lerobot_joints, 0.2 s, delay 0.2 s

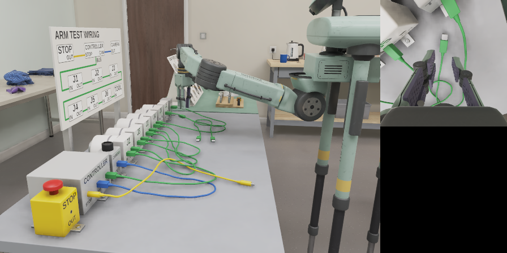R joints -15 107 84 83 -106 -98 -36, 716 -270 66, 0 0 -100, -57 -82 0, 30. Torso joints 577. Base. Camera 462 1211 398, 15 -95 -28, -99 -15 0
{"j1.pos": -14.6, "j2.pos": 106.7, "j3.pos": 83.6, "j4.pos": 83.3, "j5.pos": -105.9, "j6.pos": -98.2, "j7.pos": -36.1, "grip.pos": 25, "t1.pos": 577.1, "forward.pos": 0.0, "left.pos": 0.0, "turn_left.pos": 0.0}

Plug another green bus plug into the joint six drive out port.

{"j1.pos": -14.4, "j2.pos": 103.4, "j3.pos": 85.9, "j4.pos": 84.4, "j5.pos": -103.0, "j6.pos": -95.5, "j7.pos": -30.5, "grip.pos": 25, "t1.pos": 576.5, "forward.pos": 0.0, "left.pos": 0.0, "turn_left.pos": 0.0}
